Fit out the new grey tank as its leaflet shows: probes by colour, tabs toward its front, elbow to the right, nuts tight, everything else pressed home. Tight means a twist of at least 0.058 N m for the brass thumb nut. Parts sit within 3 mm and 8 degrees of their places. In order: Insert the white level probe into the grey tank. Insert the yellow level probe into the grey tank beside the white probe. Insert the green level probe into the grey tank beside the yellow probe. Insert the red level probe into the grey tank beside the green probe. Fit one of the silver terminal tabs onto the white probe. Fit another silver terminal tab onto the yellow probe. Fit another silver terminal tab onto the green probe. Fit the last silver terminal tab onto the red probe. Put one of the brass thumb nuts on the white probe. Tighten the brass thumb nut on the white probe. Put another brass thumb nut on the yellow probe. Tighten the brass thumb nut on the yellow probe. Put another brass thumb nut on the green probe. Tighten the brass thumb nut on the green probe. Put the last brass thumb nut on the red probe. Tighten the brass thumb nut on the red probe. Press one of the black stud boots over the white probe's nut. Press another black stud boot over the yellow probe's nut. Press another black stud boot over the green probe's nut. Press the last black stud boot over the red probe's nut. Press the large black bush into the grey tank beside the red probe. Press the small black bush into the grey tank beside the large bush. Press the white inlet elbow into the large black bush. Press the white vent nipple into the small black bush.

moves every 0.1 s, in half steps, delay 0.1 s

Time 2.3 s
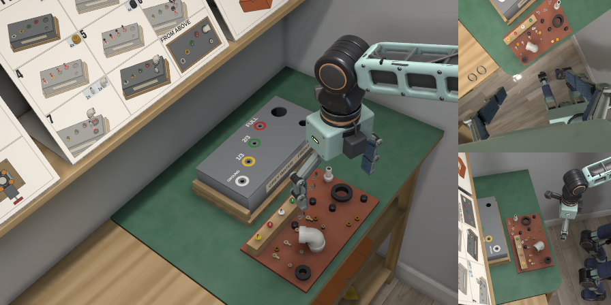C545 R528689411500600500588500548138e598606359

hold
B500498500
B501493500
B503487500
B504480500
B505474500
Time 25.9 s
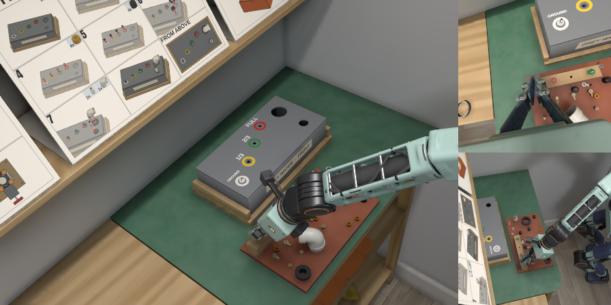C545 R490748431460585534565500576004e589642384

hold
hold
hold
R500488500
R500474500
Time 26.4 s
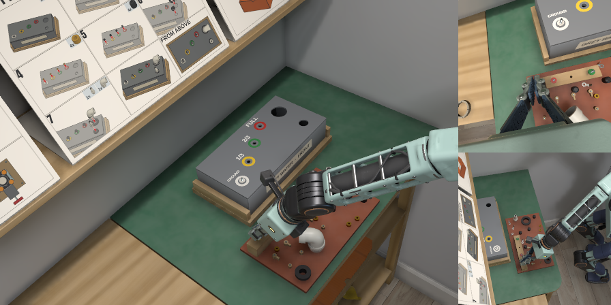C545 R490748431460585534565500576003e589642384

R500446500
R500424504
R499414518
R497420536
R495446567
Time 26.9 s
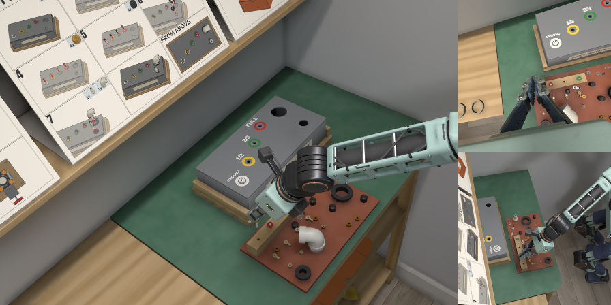C545 R490731433460585534565500576003e595639384

R493474592
R492494612
R493498613
R492500616
R493502613
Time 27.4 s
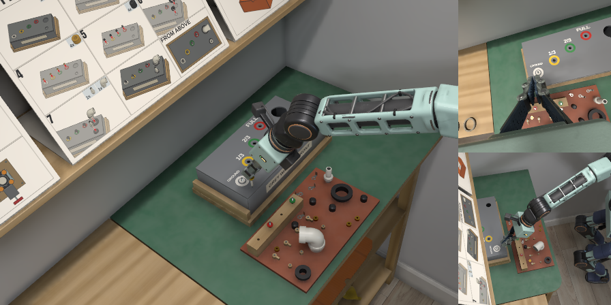C545 R488725460460585533565501576003e593643396

R495502602
R496500580
R496498547503502501500
R497500525
R499506509
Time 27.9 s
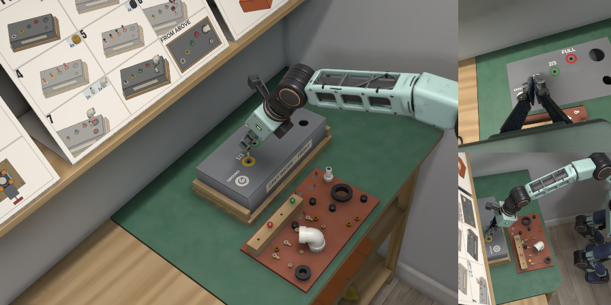C545 R487725481460585534565501576003e588653410

R501514502
R500512500
hold
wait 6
R499504498
R499506498
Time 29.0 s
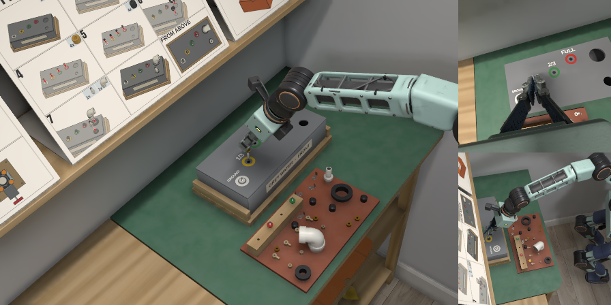C545 R487727482460585534565500576003e588653410

R500508500
R500510500
R500512500
R500510500
R500510500
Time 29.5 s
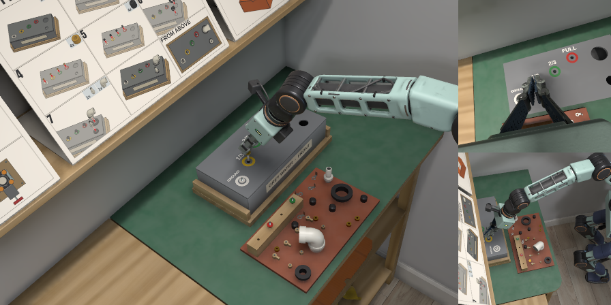C545 R487729481460585534565500576003e588654410

R500508500
R500506500
hold
hold
hold
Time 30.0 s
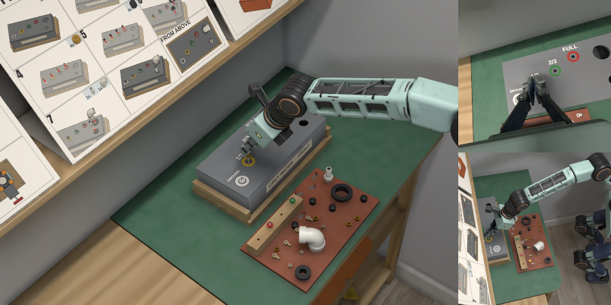C545 R487731481460585534565500576003e587654411

hold
hold
R501500502
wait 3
R502502499
R502504499
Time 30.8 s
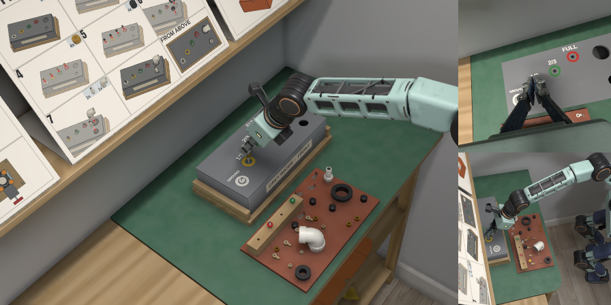C545 R487731482460585534565500576003e587654411

R500508500
R500514500
R500518500
R500522500
R500524500
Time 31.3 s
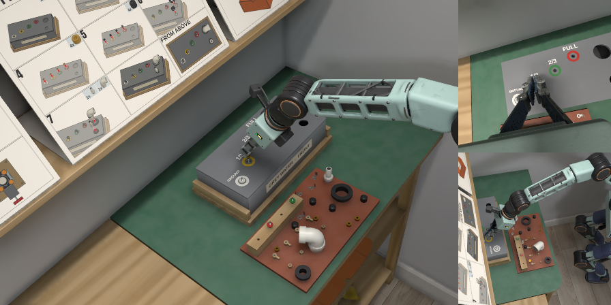C545 R487732482459585534565500576003e587654411

R500522500
R500528500
R500532500
R500538500
R500542500
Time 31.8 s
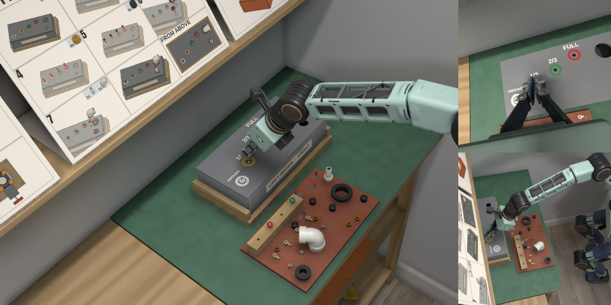C545 R487734481459584535565500576003e587654411

R500538500
R501536502
R501534502
R503532501
hold
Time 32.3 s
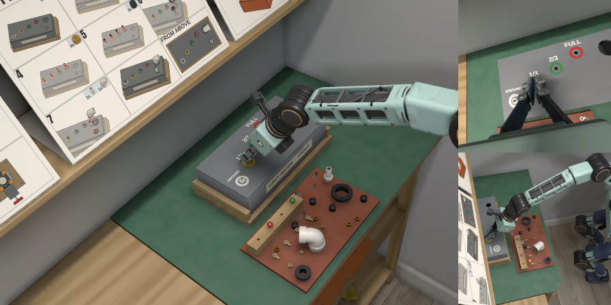C545 R487737481458584535565501576003e586655411

hold
R501526502
R500518500
R500510500
R502504499
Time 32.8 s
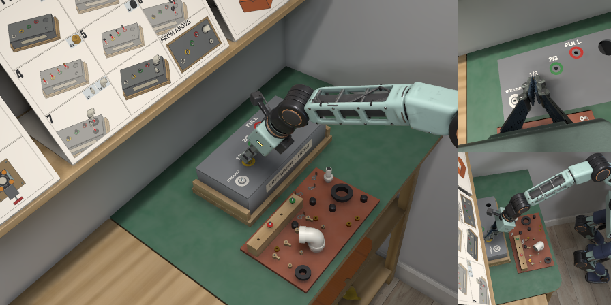C545 R487737482459584535565500576003e586655411

R503498501
R503494501
hold
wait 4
R502496499
R502500499500500500512
